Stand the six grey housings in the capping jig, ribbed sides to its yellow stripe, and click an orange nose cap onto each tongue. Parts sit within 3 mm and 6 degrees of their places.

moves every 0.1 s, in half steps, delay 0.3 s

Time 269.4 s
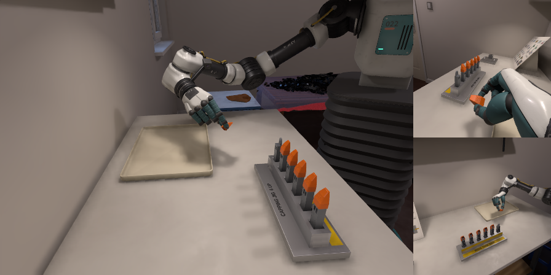C526 R512562400565572476507463408005t515533623i516562625m506545563r490543556l478542551e540546483

R574498444540492441500
R555502458536494451500
R537502473527496467500
R524500485517498479500
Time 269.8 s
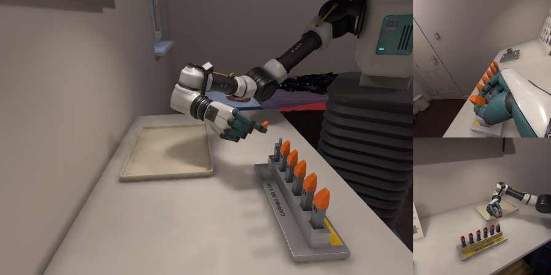C526 R530559385591540494503479402005t515533623i516562625m506545563r490543556l478542551e546551462

R512498494508500492500
hold
R502496500500500500500
R502496502
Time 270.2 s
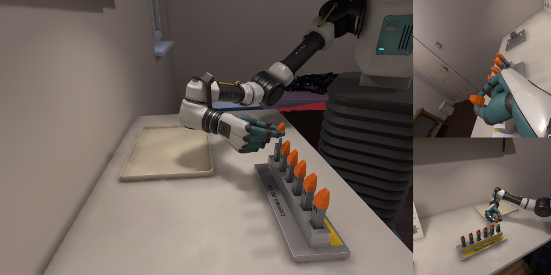C526 R539558379599515504504498400005t515533623i516562625m506545563r490543556l478542551e550553455

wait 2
Rt505530487
R504498500502502500500
R504502502504504500500
R504508504504504500500
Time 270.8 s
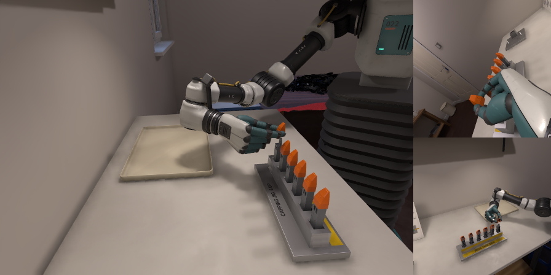C526 R539558379599513504504499400005t515533623i516562625m506545563r490543556l478542551e550553455

R504512504504504500500
R504516502504504500500
R502518502
R502518502
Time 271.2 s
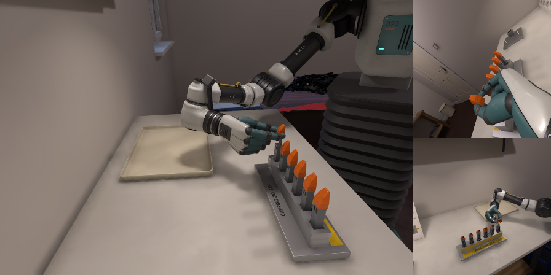C526 R539560379599513502502502400005t515533624i516562625m506545563r490543556l478542551e550554456

R502516500
R504514500
R504510500
R504510502
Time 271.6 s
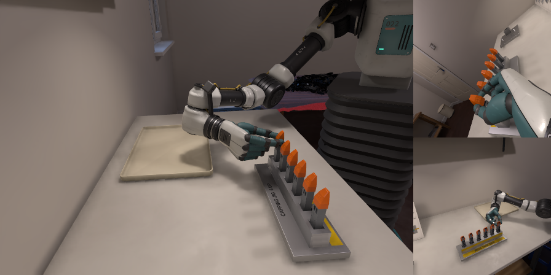C526 R539564379599513501500503400005t515533624i516562625m506545563r490543556l478542551e551555456

hold
R502504502
R502498502
R502492502
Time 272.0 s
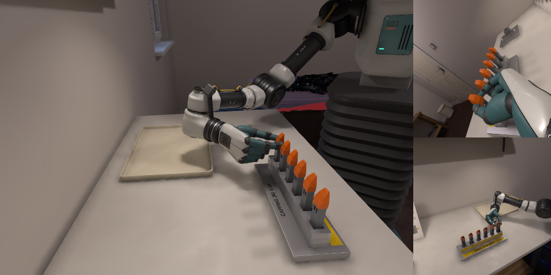C526 R539566379599513500500502400005t518533624i517562625m506545563r490543556l478542551e551555455

R504482502
R504478502
R504478502
R504486502
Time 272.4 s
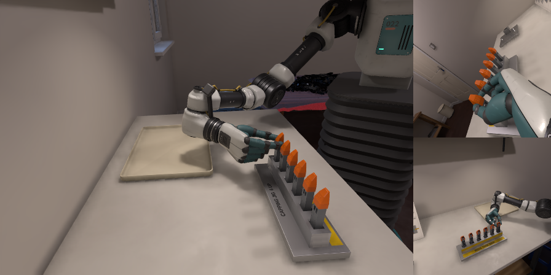C526 R539565379599513501500503400005t517533624i516562625m506545563r490543556l478542551e551555456

R502492500
hold
hold
hold
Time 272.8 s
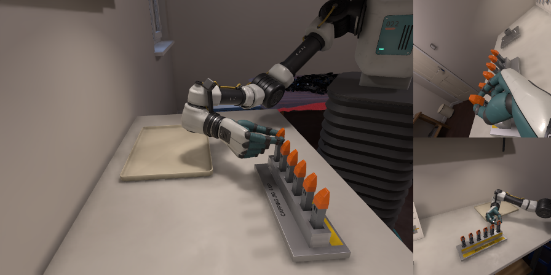C526 R539562379599513501500503400005t516533624i516562625m506545563r490543556l478542551e551555457

R504504502
R504512502
R504514500
R504508500
hold
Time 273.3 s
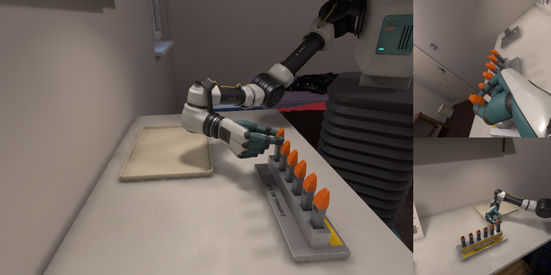C526 R539562379599513501500503400005t516533624i516562625m506545563r490543556l478542551e551555456

R502500502
hold
Rt502529487
hold
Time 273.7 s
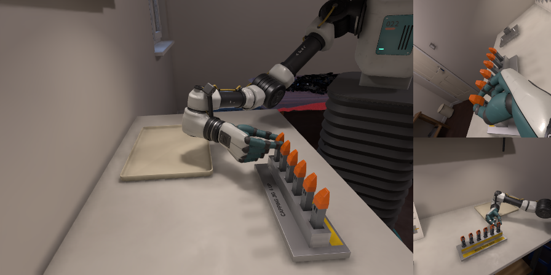C526 R539565379599513501500503400005t516533624i516562625m506545563r490543556l478542551e551555456

Rt501516495i502484495
Rt501500500i500500501
Rt500498500i500502500
Rt500497500i500503500
R504496500i500502499
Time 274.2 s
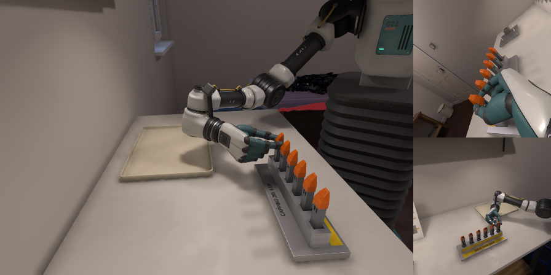C526 R539565379599513501500503400006t516533624i516563625m506545563r490543556l478542551e551555456

hold
Rt500497500i499500500m500499503r500498502l500499501
Rt499497500m500499506r500499504l501497503
Rr500498507l501498505
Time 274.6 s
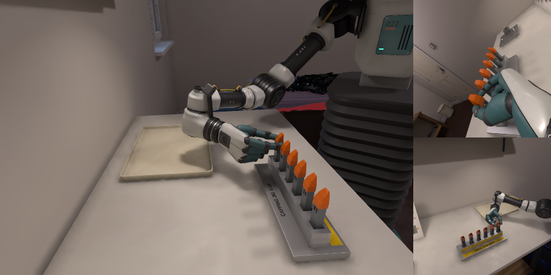C526 R539565379599513501500503400011t517530624i516566625m506545563r490543556l478542551e551555456

Ri500501500l501499503
Rm500500502r500500504l500500502
Rm500500502r500500502l500500502
Rm500500502r500500502
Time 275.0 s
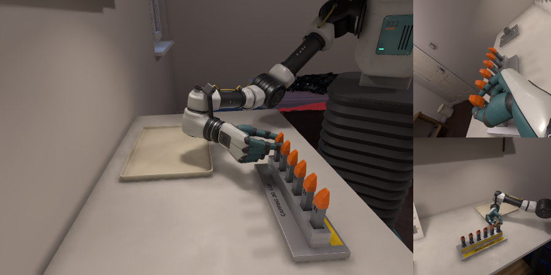C526 R539565379599513501500503400013t516527624i515567626m506544568r490541561l479539555e551555456

Rm500500502l501500502
R502492502m500500502r500500502
R500486502m500500502r500499501l500500502
R496476500t499500501m500500502r500499501
R492468500m500500502l500500501
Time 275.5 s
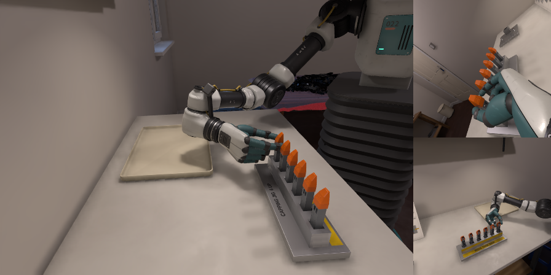C526 R539565379599513501500503400014t516527624i515568625m506544571r490541565l479539558e551555456

R484464505502504500500m500500502
R474470509504508500500
R460488515506516500500
R451506520508522498500
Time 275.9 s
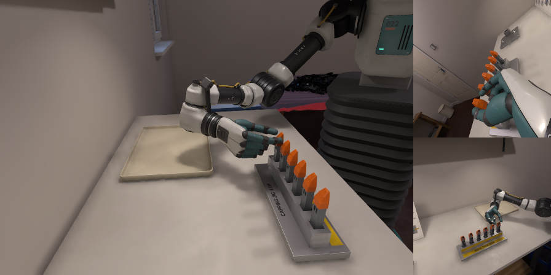C526 R537561379599513500500503400014t515526625i515568625m506543573r490540566l478539560e550554456

R453514520508522498500
R463510517506518498500
R476506511504512500500
R490502506502506500500
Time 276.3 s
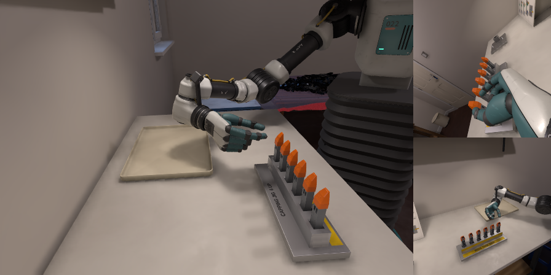C526 R528560382599512489488508401014t515527625i515568625m506543574r490540566l478539560e547552460

R498498502
hold
hold
hold
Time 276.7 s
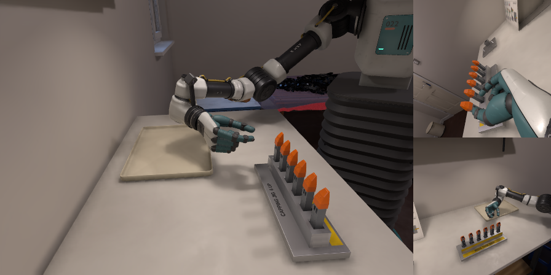C526 R523561383598512482481511402014t515527625i515568625m506543574r490540566l478539560e546551463

hold
hold
hold
hold
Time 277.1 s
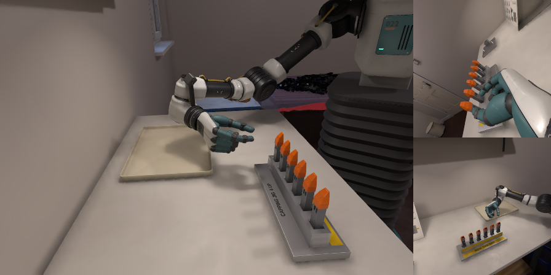C526 R523561383598512482481511402014t515527625i515568625m506543574r490540566l478539560e545551463

hold
hold
hold
hold
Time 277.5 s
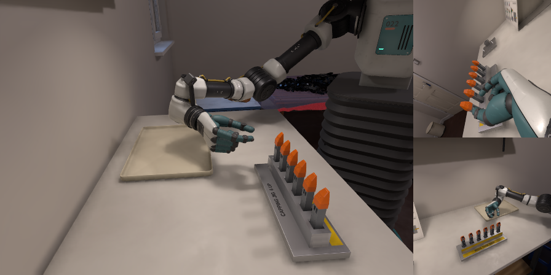C526 R523561383598512482481511402014t515527625i515568625m506543574r490540566l478539560e545551463

done
